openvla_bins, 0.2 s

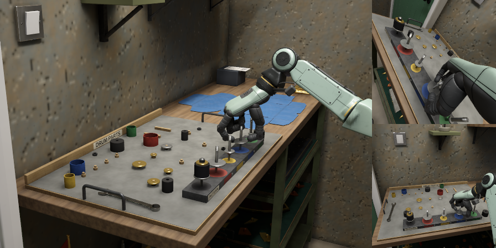R 157 52 1322, -1 95 32, -100 1 -6, 21, tips 23 28 129, 23 82 131, 8 54 76, -14 51 68. Base. Camera 514, 1 -95 -31

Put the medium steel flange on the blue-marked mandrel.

128 128 128 128 128 128 50 128 128 128 128 129 128 128 128 128 128 128 128 128 128 128
